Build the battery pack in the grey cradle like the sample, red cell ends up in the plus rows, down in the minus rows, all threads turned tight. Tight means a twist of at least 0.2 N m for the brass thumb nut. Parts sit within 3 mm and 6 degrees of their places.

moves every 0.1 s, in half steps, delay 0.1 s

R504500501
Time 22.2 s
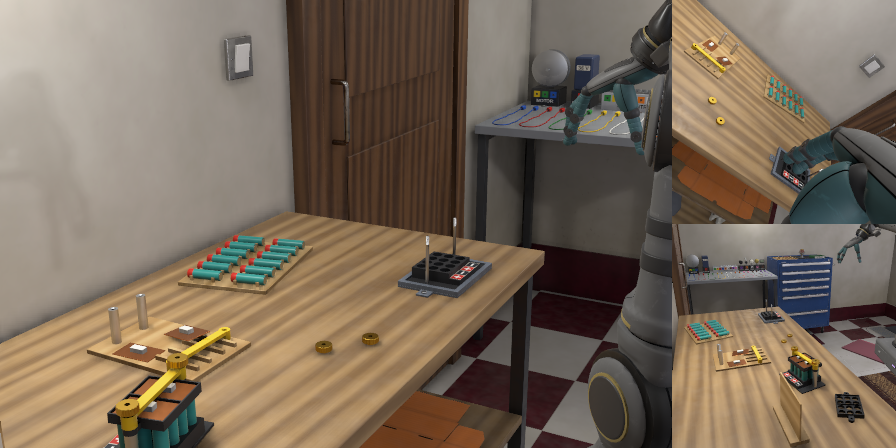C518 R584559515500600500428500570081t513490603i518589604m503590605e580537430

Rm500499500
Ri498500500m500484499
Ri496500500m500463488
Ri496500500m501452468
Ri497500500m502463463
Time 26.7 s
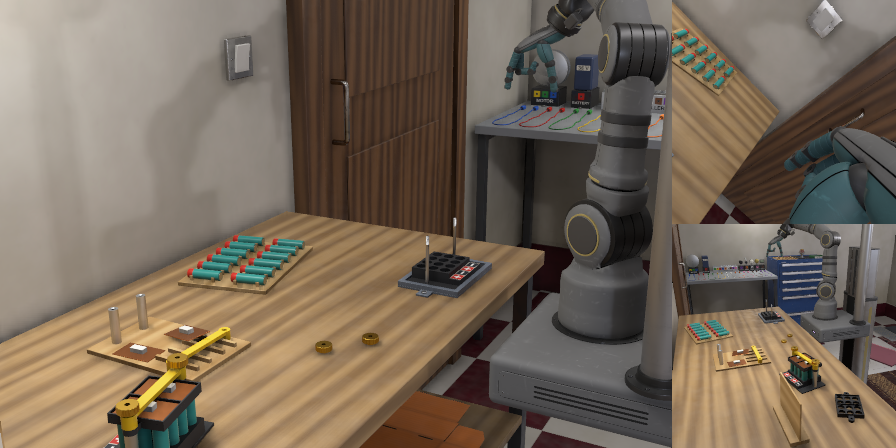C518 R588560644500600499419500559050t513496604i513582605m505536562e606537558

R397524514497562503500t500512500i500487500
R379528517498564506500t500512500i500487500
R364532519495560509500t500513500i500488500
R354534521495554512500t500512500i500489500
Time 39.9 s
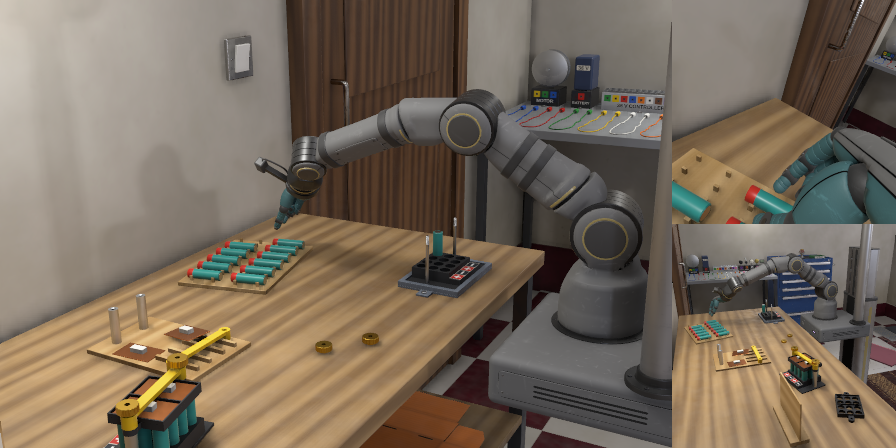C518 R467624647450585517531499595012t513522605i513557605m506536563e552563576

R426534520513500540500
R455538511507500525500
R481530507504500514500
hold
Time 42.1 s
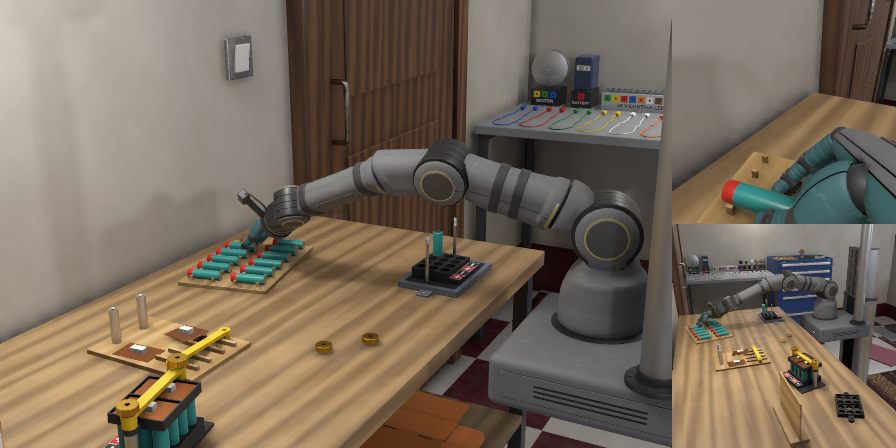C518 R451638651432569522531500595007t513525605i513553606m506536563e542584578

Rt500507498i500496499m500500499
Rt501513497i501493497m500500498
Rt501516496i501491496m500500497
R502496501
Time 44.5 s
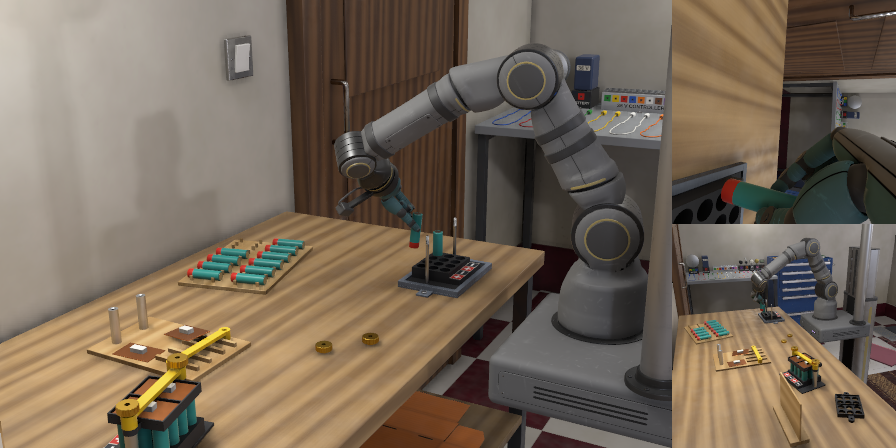C518 R533618618562579499502500600006t513527605i514552606m506537553e571545567

R515530495
hold
hold
hold
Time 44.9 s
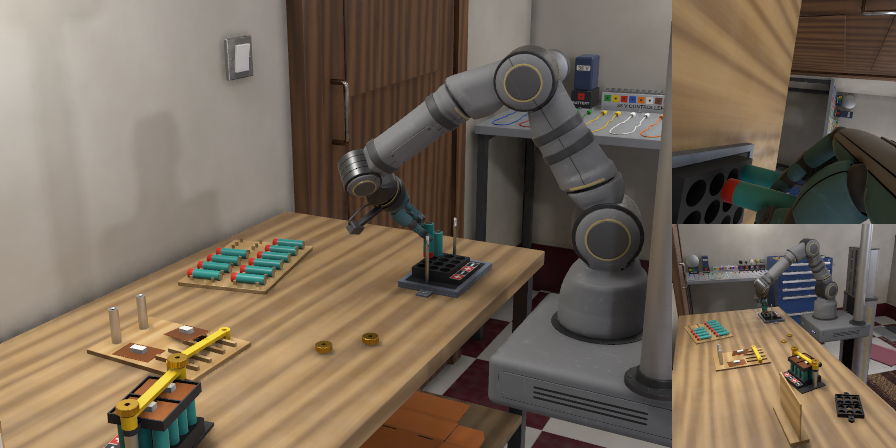C518 R538622615570572499501500600006t513527605i514552606m506537553e570545566

hold
R500502503501500498500
R500506503504500498500
R499510502
R499514502
R499516502501500498500i501488496m500500499
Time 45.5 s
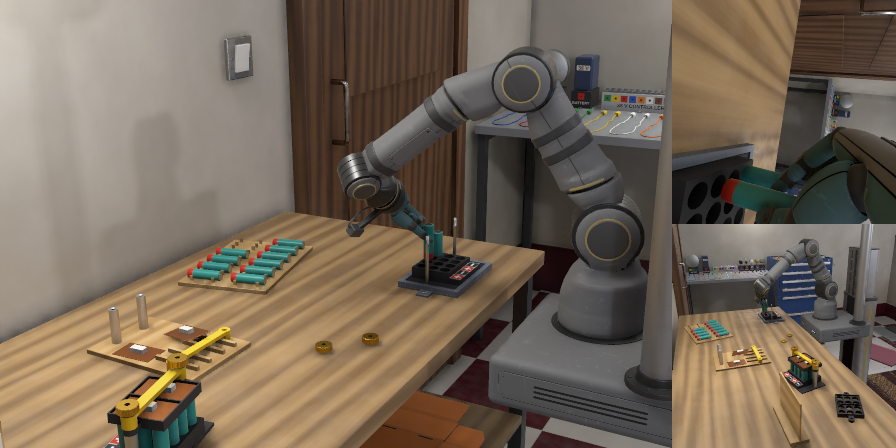C518 R538623616570571500501498600006t513527605i514552606m506537553e569546566

R500516503
R502512501
hold
hold
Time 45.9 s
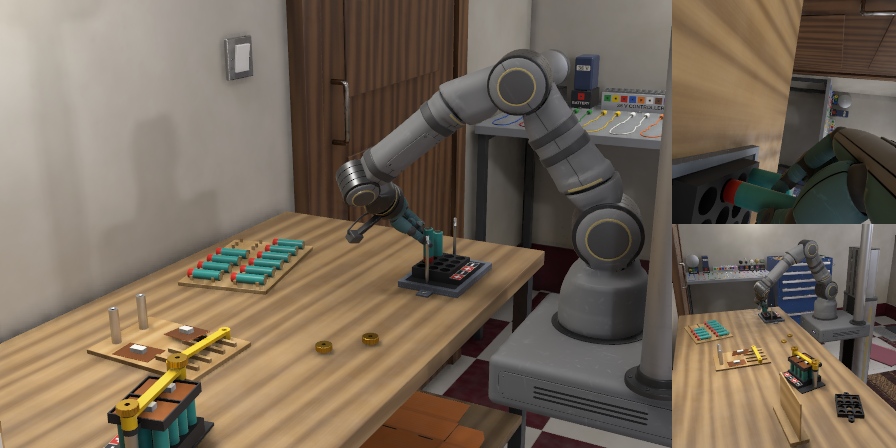C518 R538625616571571501501497600006t512527605i513552605m506537553e568547567

hold
R502496501
R500492500
R497492500497500500500
R496496499496500502500
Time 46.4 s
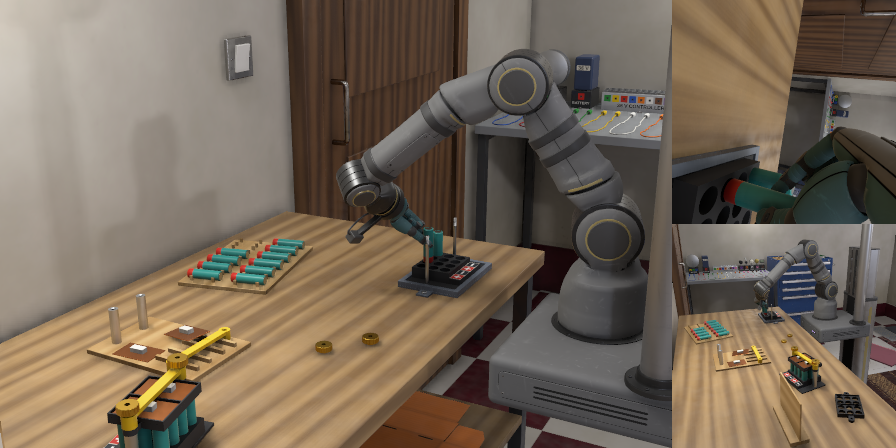C518 R538625616571571501501497600006t513526605i513552605m506537553e568547567

R496500499
R497504500
R499508502
R499510502
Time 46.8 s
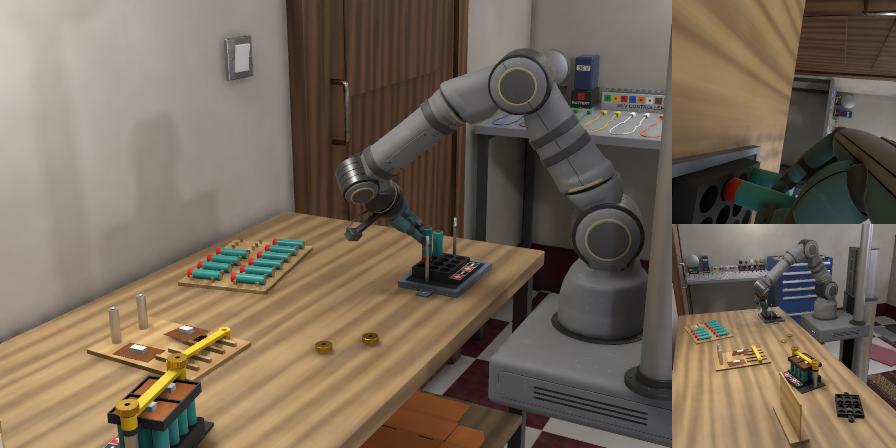C518 R537625615570571500501499600006t513526605i513552605m506537553e568547567

R502508501
hold
hold
hold
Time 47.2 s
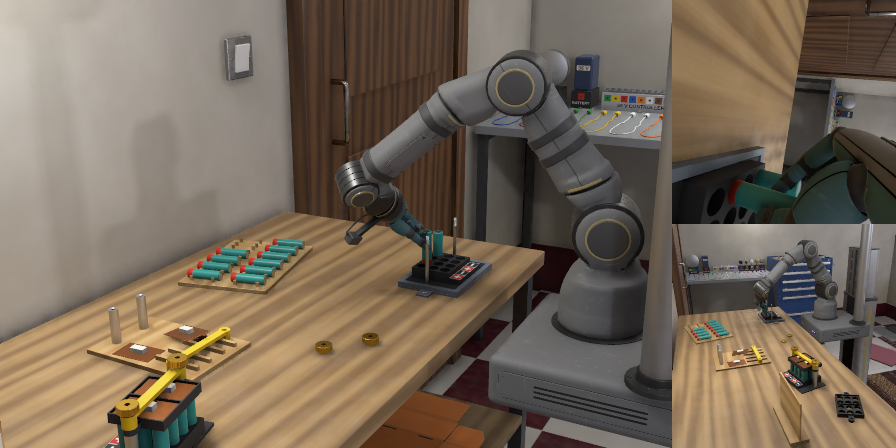C518 R537626615570571500501499600006t513526605i513552605m506537553e567547567

R499506502
R499514502
R499520502
R502520501
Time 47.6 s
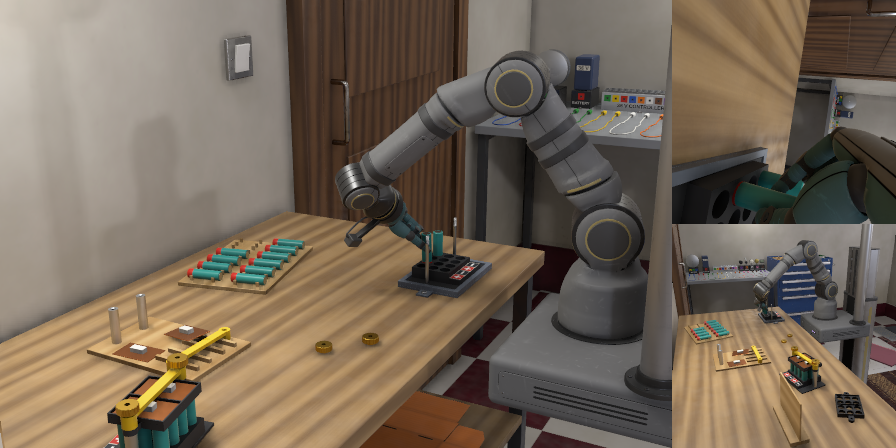C518 R537628615570571500501499600006t513526605i513552605m506537553e567547567

hold
hold
R499500502
hold
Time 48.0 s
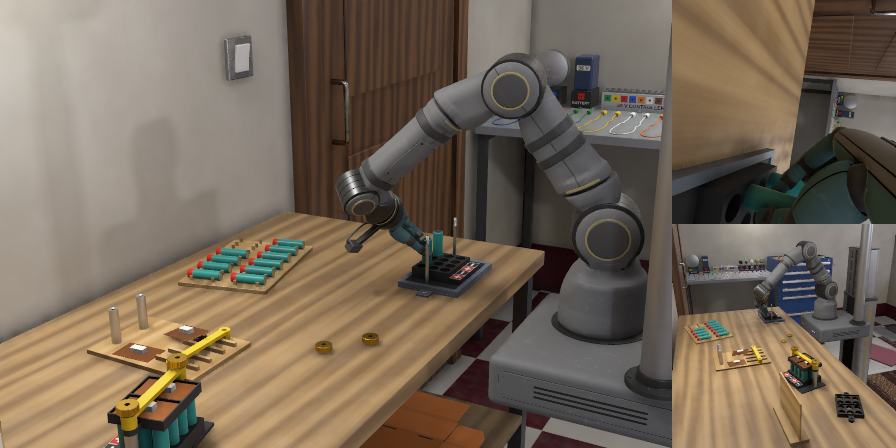C518 R538630615570571500501499600006t513526605i513552605m506537553e566548567

hold
Rt500509498i501491497
Rt500503499i500497499
Rt500499500i500501500
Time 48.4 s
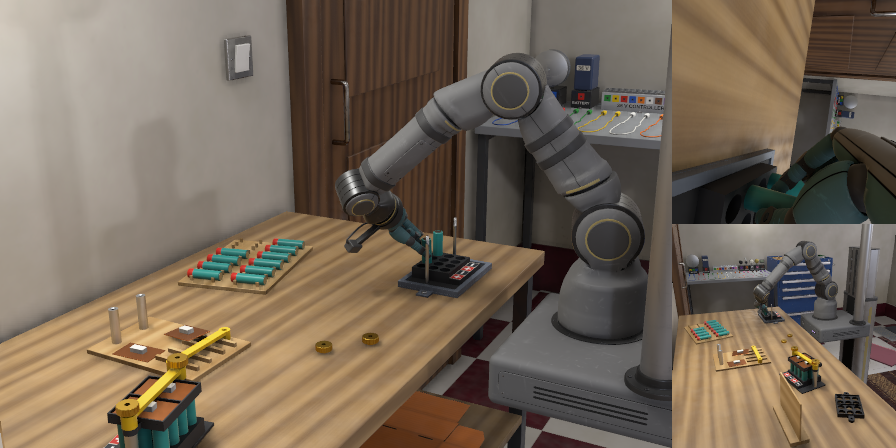C518 R537630615570571500501499600006t513526605i513552605m506537553e566548567

R499498502i500501500
R494484500t500498500i500502500
R489470501t500498500i500502500
R479456503499500502500t500497500i500503500
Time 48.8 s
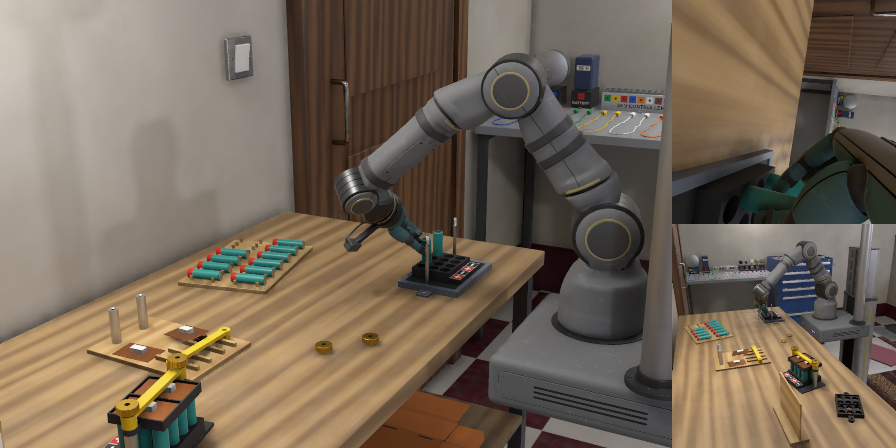C518 R537629615570571500501499600009t513524605i513554605m506537553e566548567

R471454506499500507500i500502500m500499503
R447466515500504524500m500499506
R422482525501508541500m499499507
R402496533502510555500
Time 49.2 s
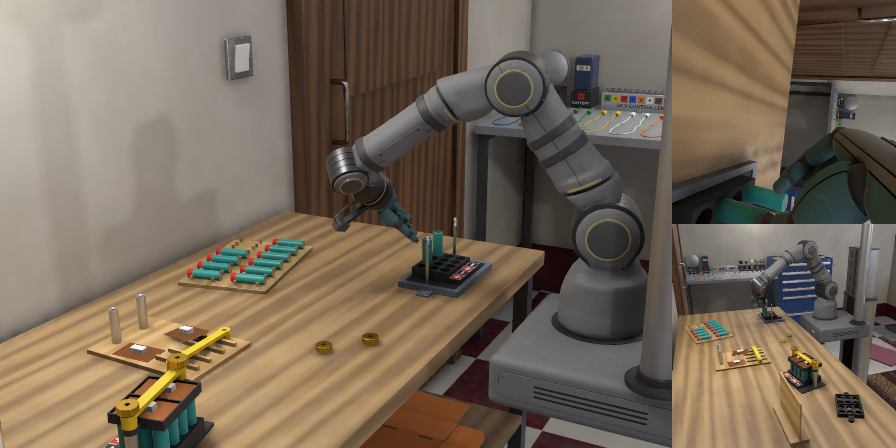C518 R530622617564577499502499600012t513522605i513557605m506536556e567547567

R393500537503512561500m500500502
R390500537506512563500m500500502
R390500537507512565500
R389502539509512566500m500500502
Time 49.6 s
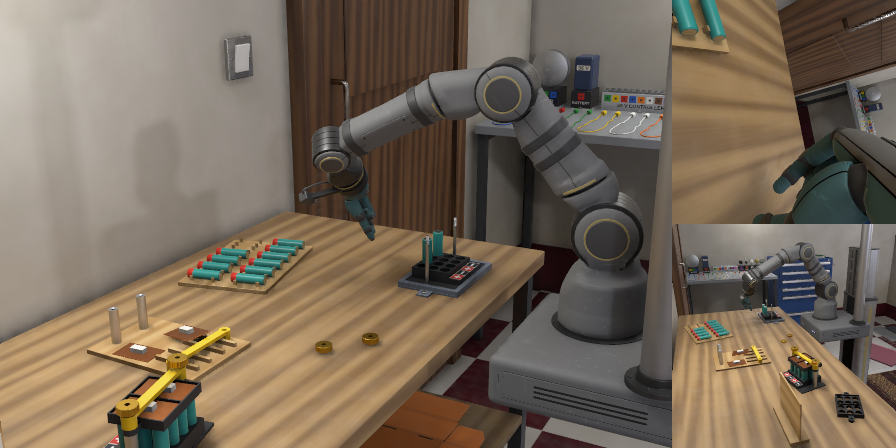C518 R510622623533594497510500600012t513522605i513557606m505536560e564550570

R389502539509512566500
R388504537510512567500m500501501
R389504536511512566500m500501501
R389504536514512566500e474528512
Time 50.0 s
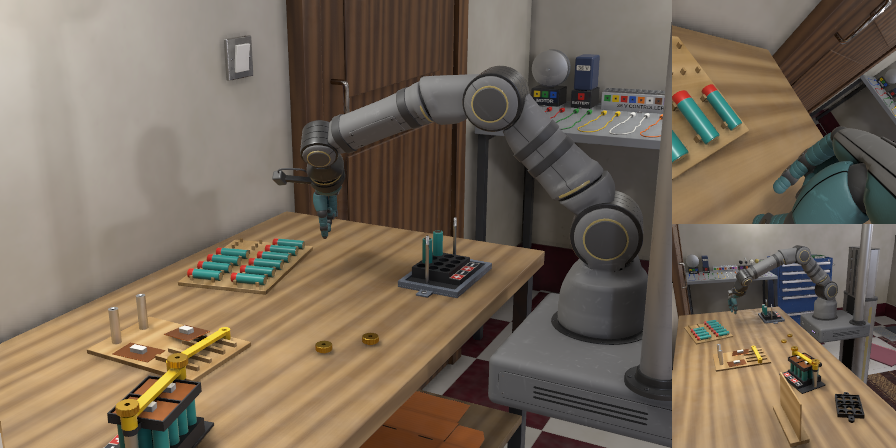C518 R490623629495600501518500598012t513522605i513557606m505536562e560554572

R389508536514510566500
R387512534516510564500
R389516533516510564500
R391520530515512561500
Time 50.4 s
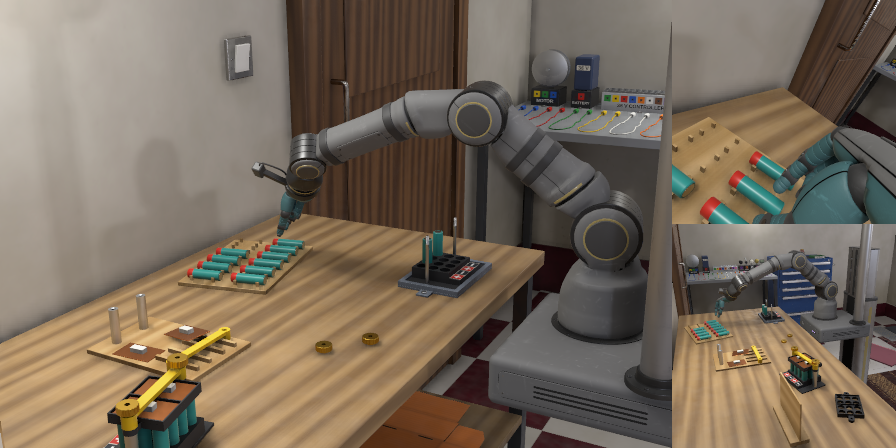C518 R469624636458590511525499597012t513522605i513557606m505537562e554560574

R400524529517510557500
R426532520513508543500
R454538513509504526500
R479530506504502514500
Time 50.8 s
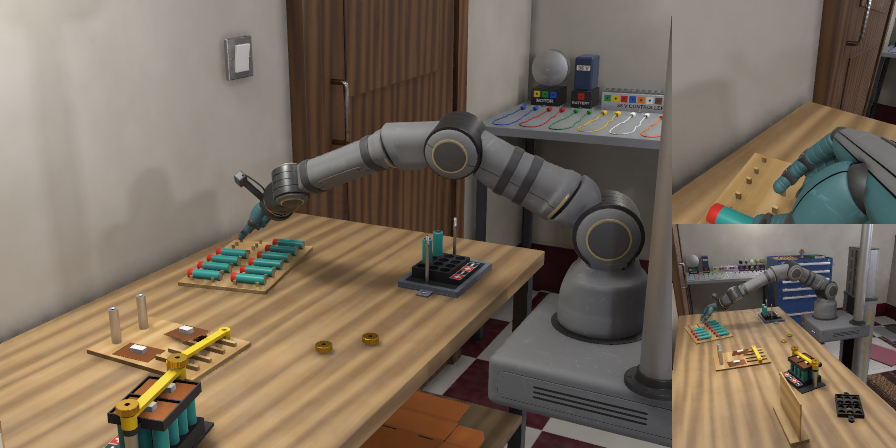C518 R452628640434572521531500595012t513522605i513557606m505537562e545572573

hold
hold
hold
hold
hold
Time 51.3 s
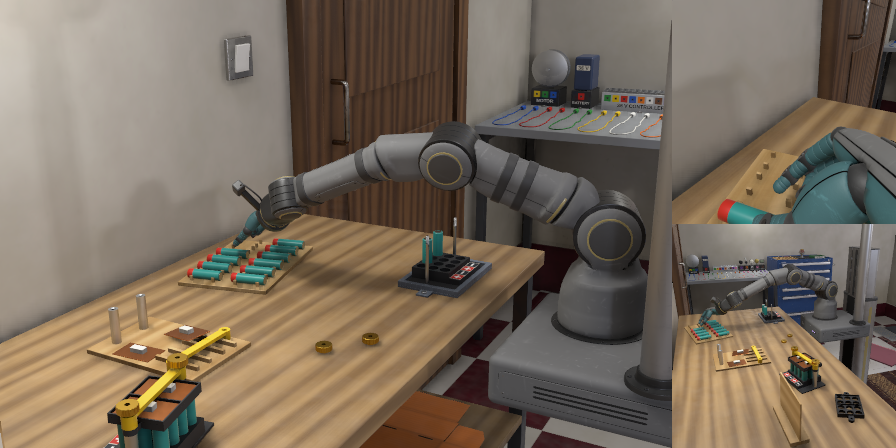C518 R450631641432569522531500595012t513522605i513557606m505537562e543576572

R496514505
R492530506
R488538508
R489534506
R492522503
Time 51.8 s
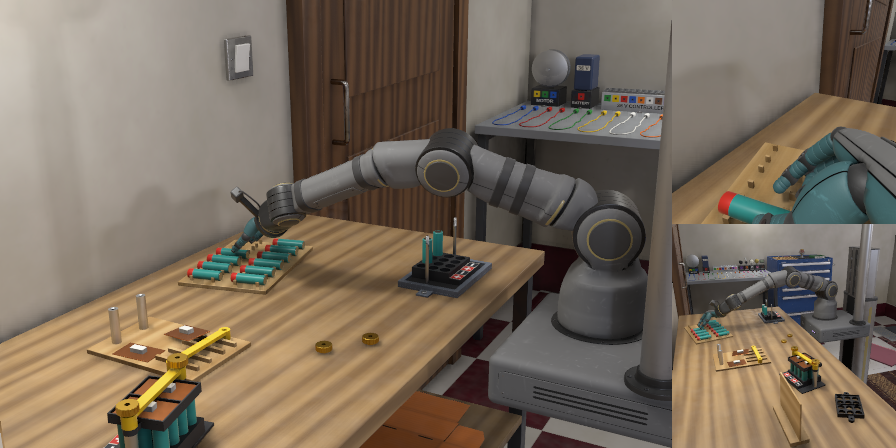C518 R449634641432570522531500595012t513522605i513557606m505537562e542579573

R497510500
R500502500
hold
hold
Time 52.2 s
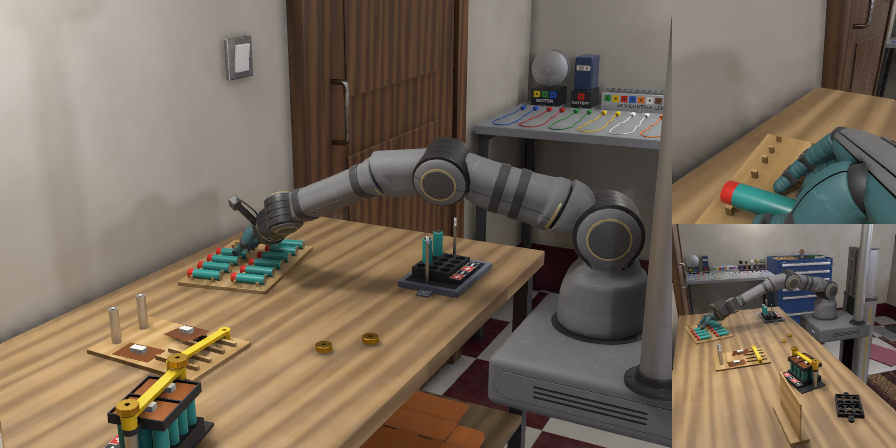C518 R448638642432570522531500595012t513522605i513557606m505537562e541582574

Rt500504500i500497500
Rt500506500i500494500
Rt500506500
Rt500501500i501494500
Rt500503499i500498499
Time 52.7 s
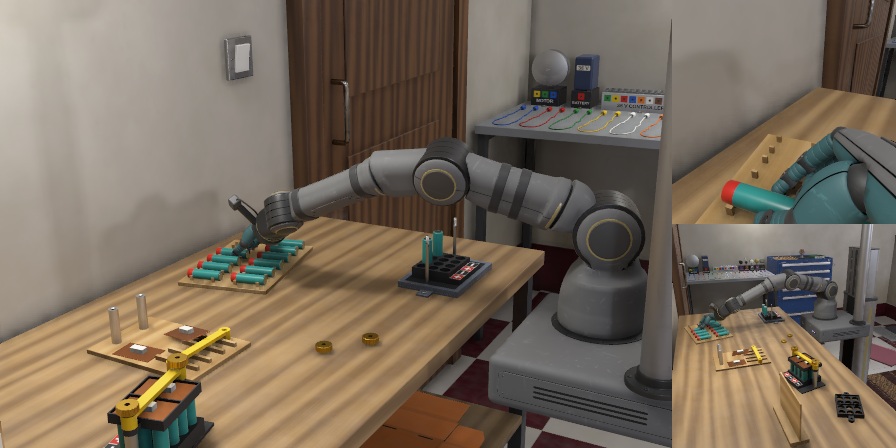C518 R448638642432569522531500595008t513525605i513553606m505537562e541582574

Rt500508498i501494498m500500499
Rt501513497i501491497m500500497
Rt501514496i502489497
R502494501m500500497
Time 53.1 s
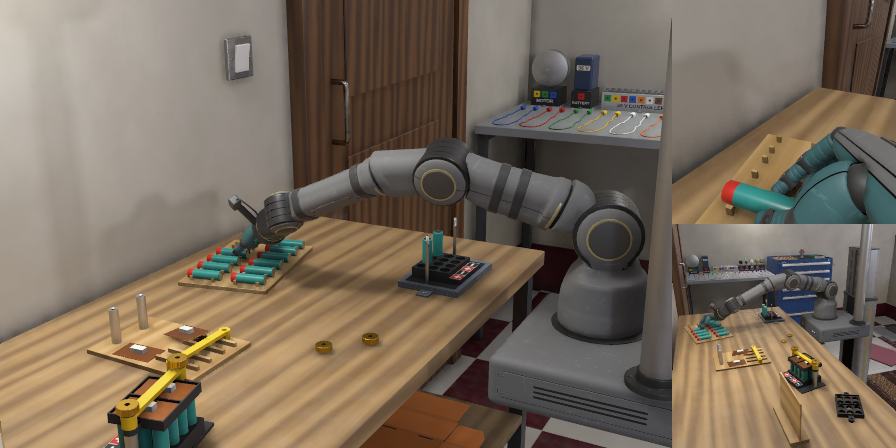C518 R448638642432569522531500595006t513525605i513552605m505537561e541582574

R504476501i502489496m500500497
R510452498500502497500t501512496
R535424488496502489500m500500497
R558406476493504481500
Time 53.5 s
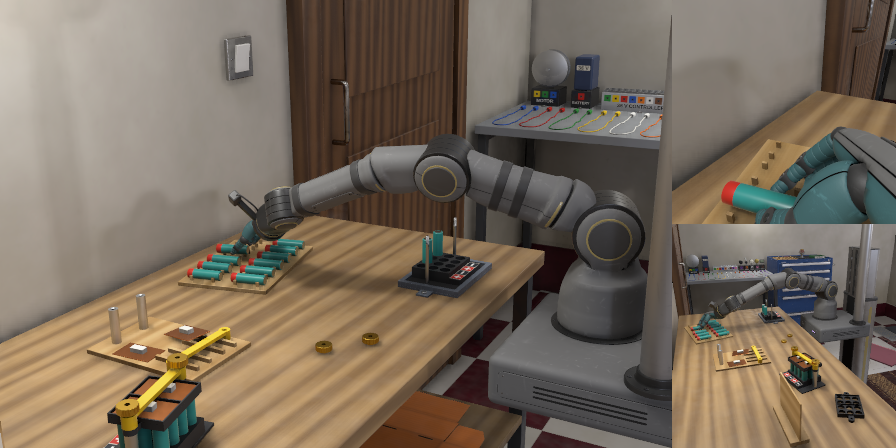C518 R448636642432569522531500595006t513526605i513552606m506537558e542580573

R580392466491504474500
R592392461489504470500m500500498
R605402456488504465500
R615416454485506463500
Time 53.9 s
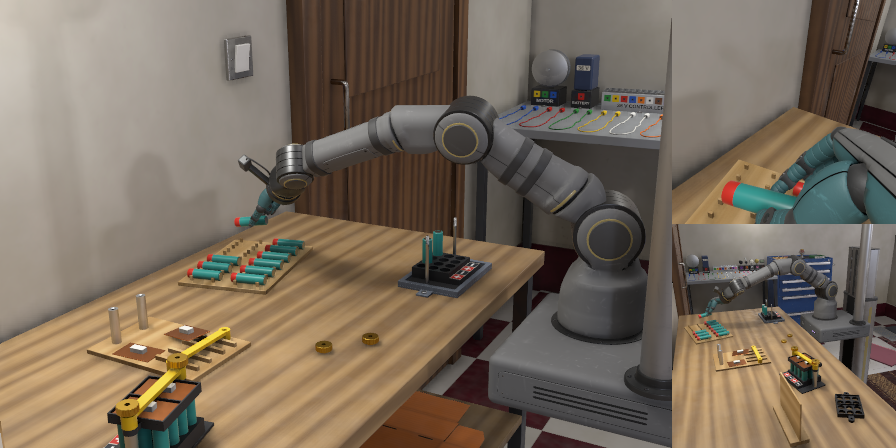C518 R461618637442579521533500594006t513526605i513552605m506537555e550563570

R626436451483506459500m500501498
R631454450481508454500
R635474449480508450500
R637488450478508449500
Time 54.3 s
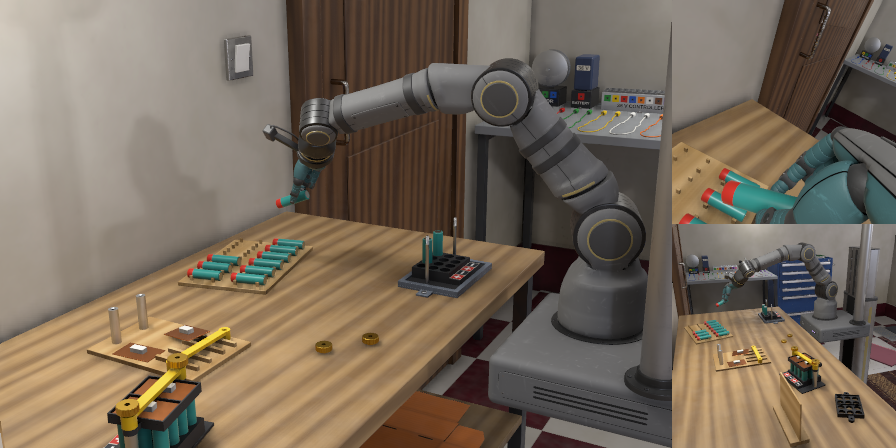C518 R482606628462591515536500593006t513526605i513552605m506538553e564549567

R638496451477508445500
R637498455473508442500
R633500460472508441500
R627502465470510440500
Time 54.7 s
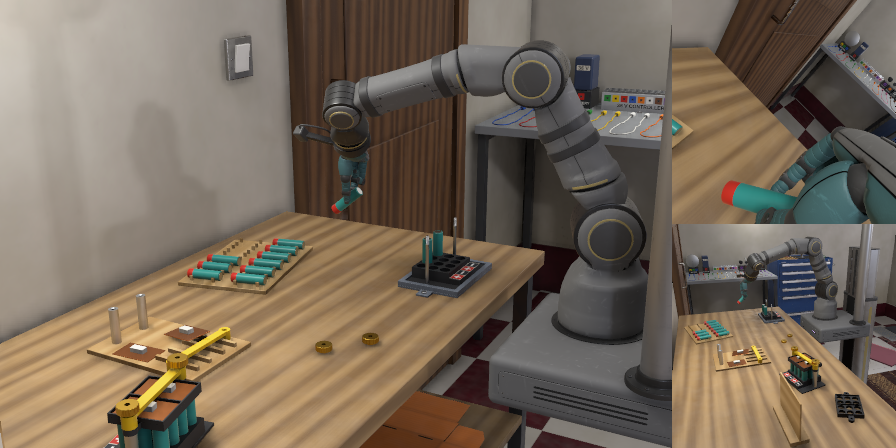C518 R504604620489599505540500592006t513526605i513552605m506538553e574543564

R617506472470510440500
R609512479469510438500
R603530486469510438500
R594548490468510440500
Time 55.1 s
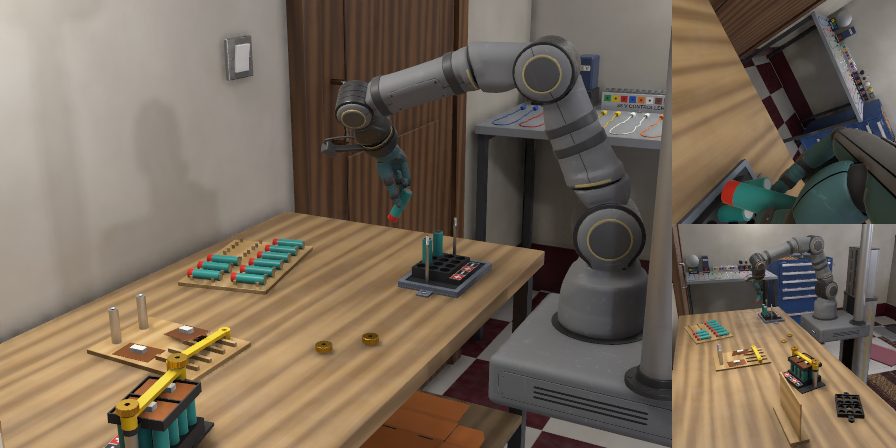C518 R529605613527595486545500589006t513526605i513552605m506538553e577542564

R583564493470508447500
R568574496473508455500e462524528
R544570499484506470500e466522526
R524560500490502484500t502512497
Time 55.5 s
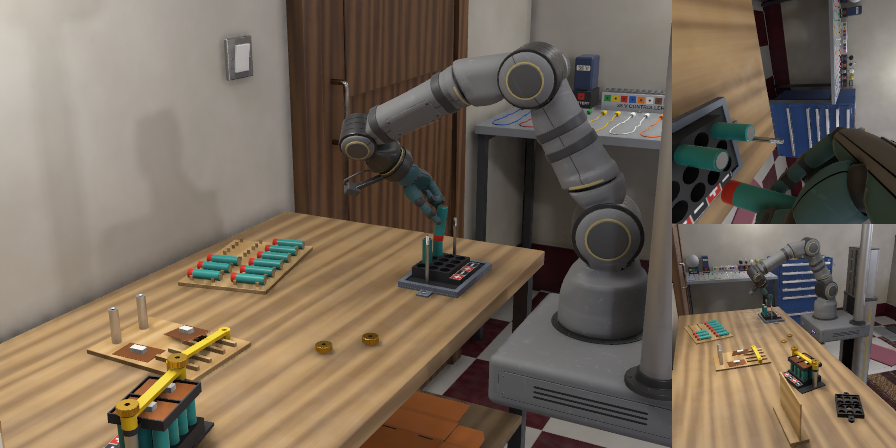C518 R543613611552580470549500587006t513526605i513552605m506538553e571545568

R507536501497500495500
hold
hold
hold
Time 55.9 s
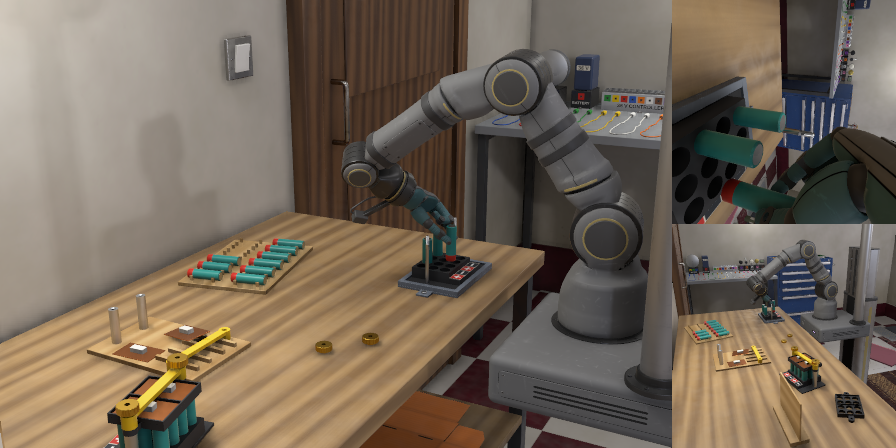C518 R548622610560572464551500586006t513526605i513552605m506538553e568547570

R500502500
R501506498498500499500
R501512498
R500516500
R499516502
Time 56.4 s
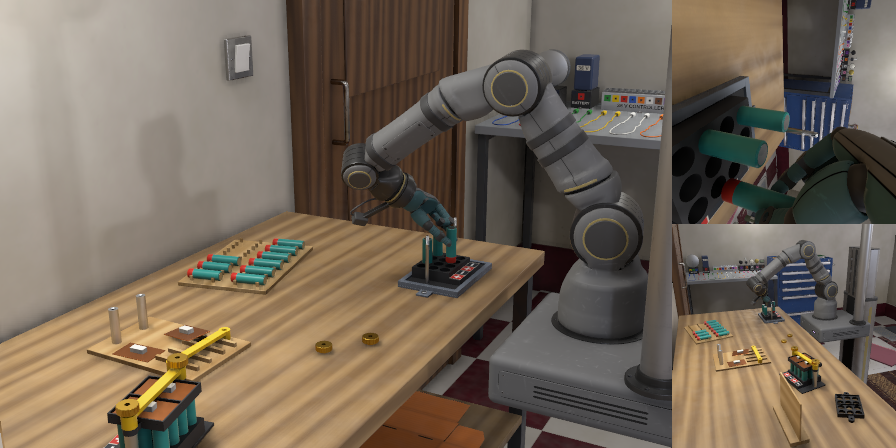C518 R548623610560571464551500586006t513526605i513552605m506538553e567548570

R499516502
hold
hold
R502500501
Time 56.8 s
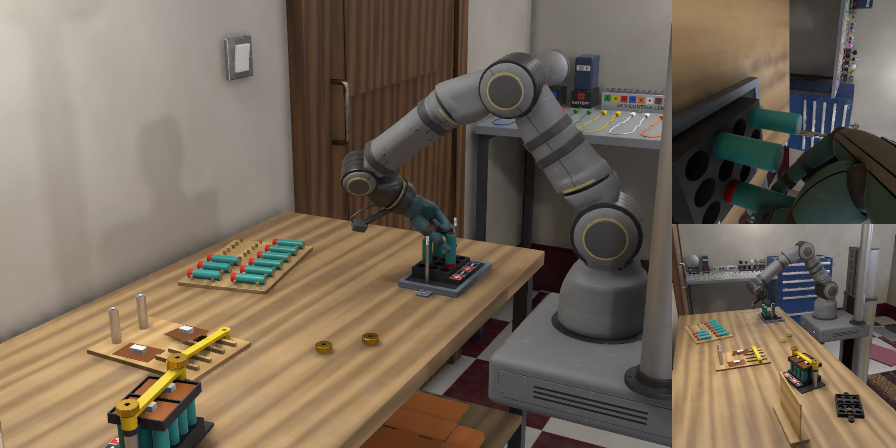C518 R548626610560571464551500586006t514526605i513552605m506538553e566549571

hold
hold
R502506501
R500514500
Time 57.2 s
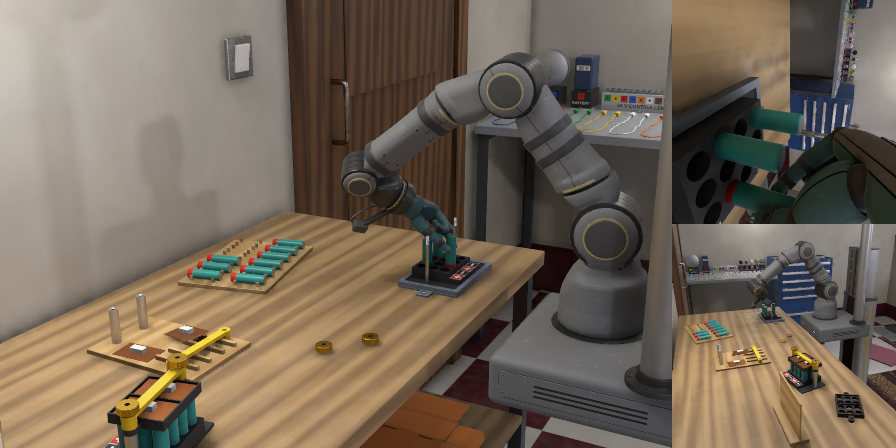C518 R548626610560571464551500586006t513526605i513552605m506538553e566549571

R500520500
R499518502
R500512503
hold
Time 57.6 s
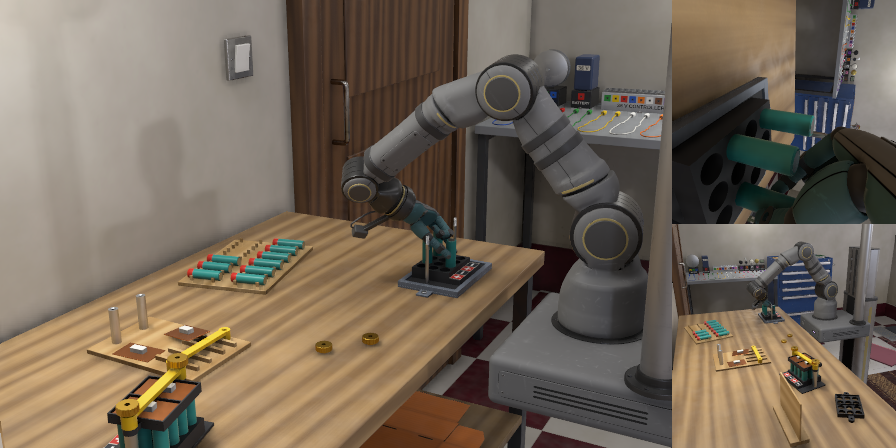C518 R548629610560571464551500586006t514526605i513552605m506538553e565550571

hold
hold
R500500500t501509498i501492498
Rt500503499i500497499
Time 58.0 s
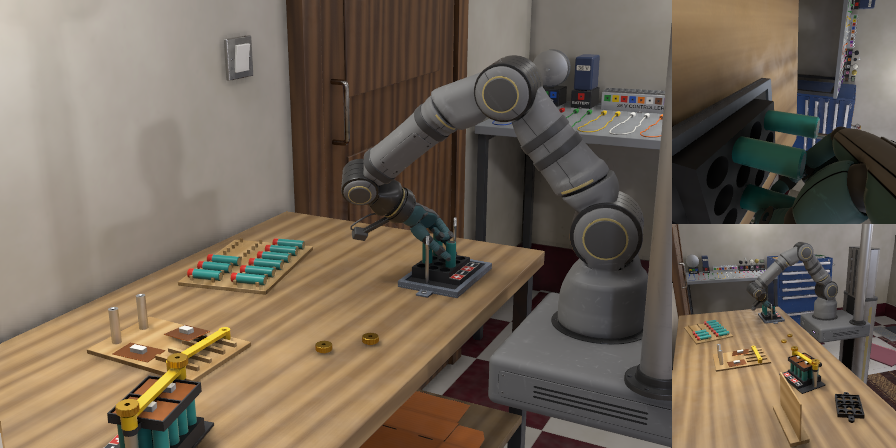C518 R548630610560571464551500586006t513526605i513551605m506538553e564550572

Rt500499500i500501500
R499496502i500501500
R496482505t500498500i500502500
R488466508t500498500i500502500
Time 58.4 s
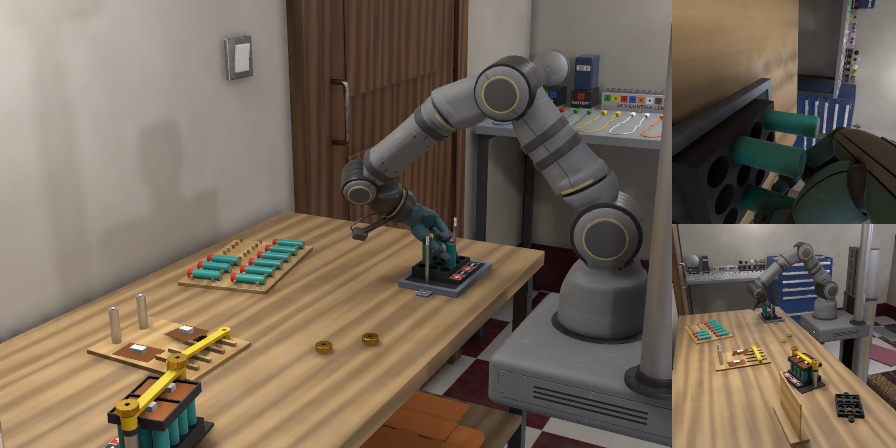C518 R548630610560571464551500586009t513524605i513553606m506538553e564550571

R479454511500500503500t500496500i500503500
R467448514503500508500i500502500m500500501
R437448517513496522500t500499500m500499504
R408452520521494537500m500498506
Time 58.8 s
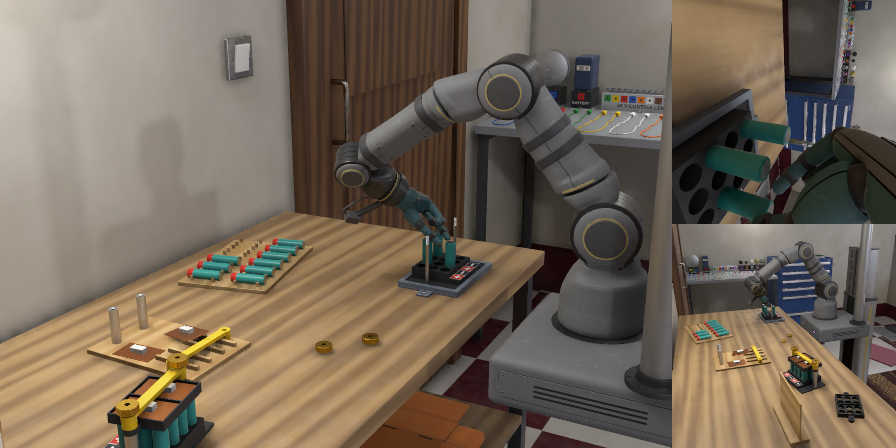C518 R544622612558573465551501586014t513521605i513556605m506538553e565549571

R380460522529492549500m500499506
R368468526531492556500m500500505
R363480526532490560500m500500504
R362488528531490562500m500500502
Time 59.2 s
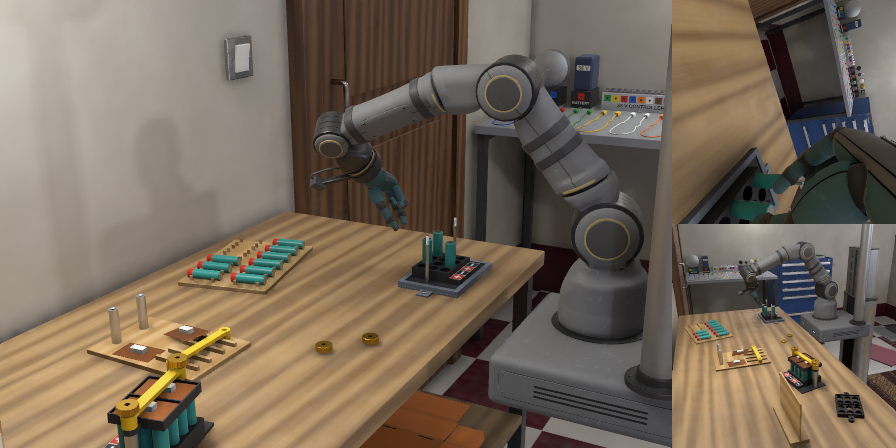C518 R522615616536591481547501588012t513521605i513556606m506537560e564549570

R361496525531490562500m500500502
R363498526530492563500
R363500526530492563500
R362502528528490565500
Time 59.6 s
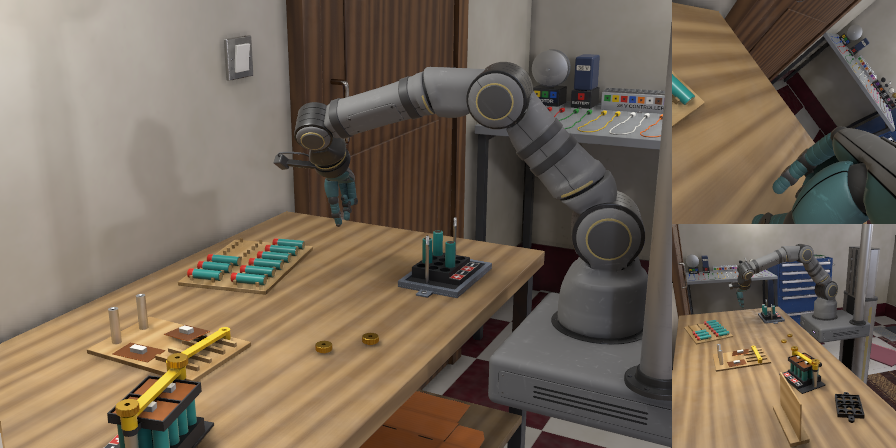C518 R500615621505600497542500591012t513521605i513556606m506536562e561552569

R362506528528490565500
R362514528526490565500
R367528527524490564500
R373544527522490559500
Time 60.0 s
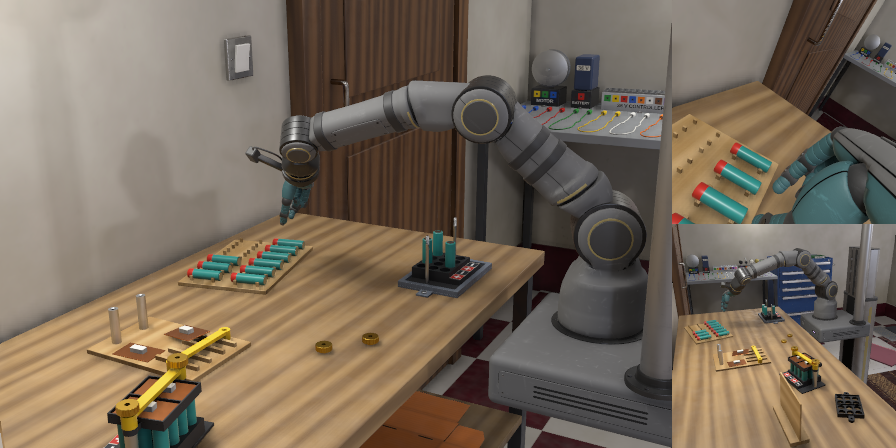C518 R472616626463592514537500593012t513521605i513556606m506537562e555557568

R387558523519492554500
R403564519517492547500
R434564514512494535500
R461558508508496521500
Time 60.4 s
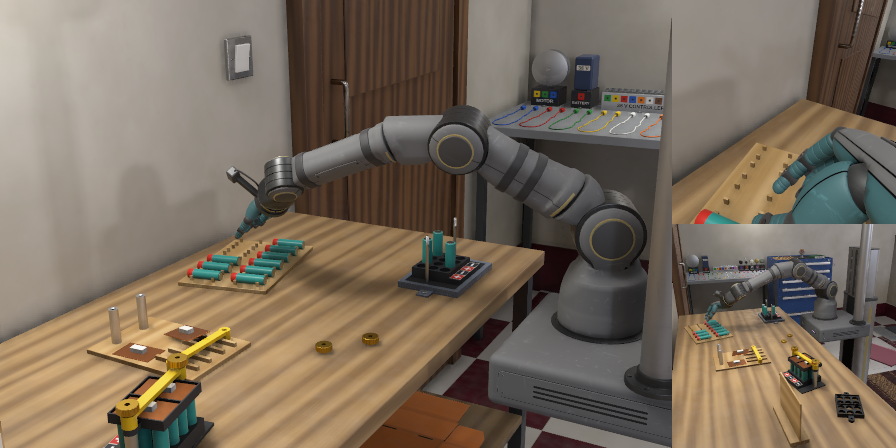C518 R453623630439576521533500595012t513521605i513556605m506537562e546568567

R485540505
R495520503
hold
hold
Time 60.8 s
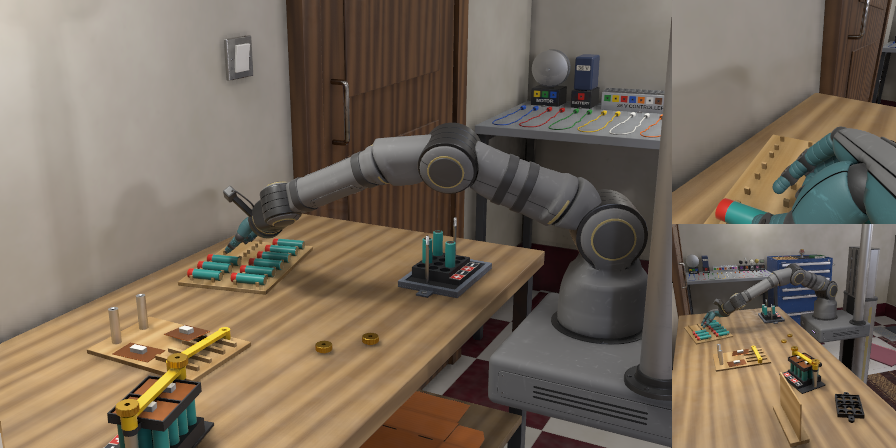C518 R448631631432570522531500595012t513521605i513556605m506537562e542575566

hold
R496516505499500502500
R488530508499502502500
R485540508
R486536507
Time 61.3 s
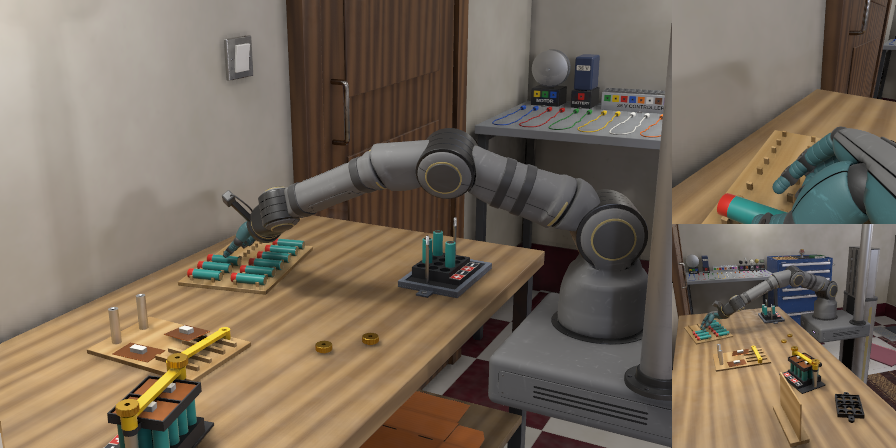C518 R446634632432569522531500595012t513521605i513556605m506537562e541577567

R493522505
hold
hold
hold
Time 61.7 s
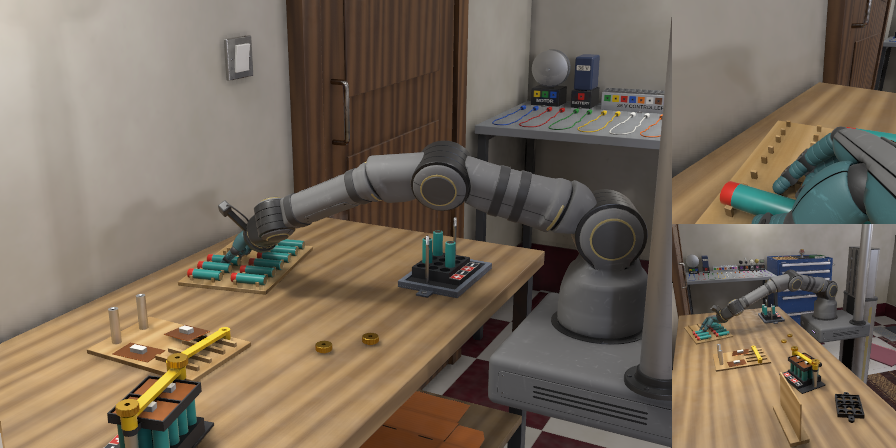C518 R445638632432569523532500595012t513521605i513556605m506537562e540583568

Rt499507500i500495500
hold
Rt500507500i500494500
R502500501t500501499i500494500
R502500501t500506498i500496499
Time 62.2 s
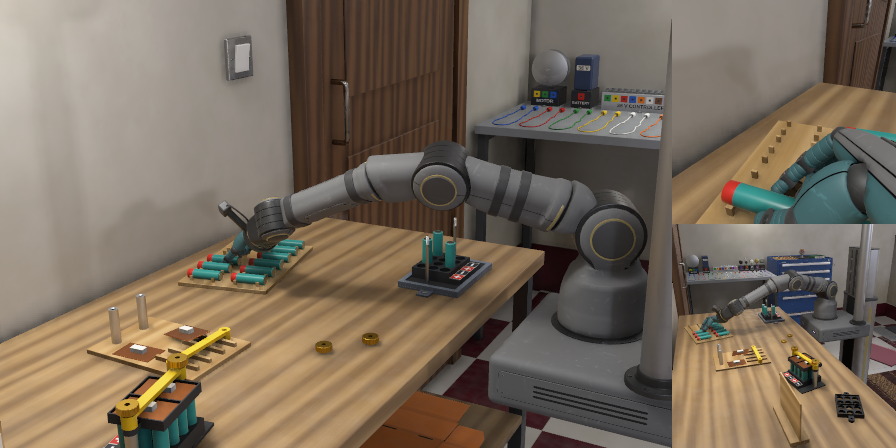C518 R445638632432569523532500595007t513525605i513553606m506537562e540582568

Rt500511497i501492497m500500498
Rt501516495i502489495m500500497
Rt501515496i502489496
R504486501t501514496m500500497
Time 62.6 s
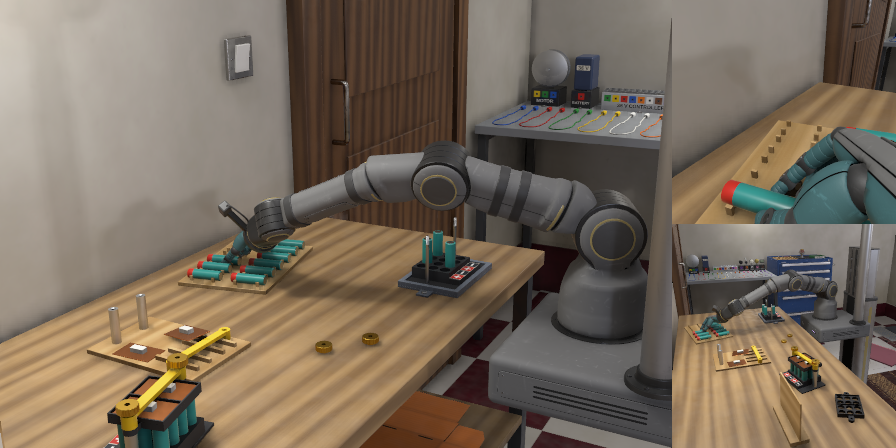C518 R445638632432569523532500595006t513526605i513551605m506537561e539583568

R507464501500500497500m500500497
R527438497496500489500
R558418492491500474500e542414510
R591412484486498458500m500500497
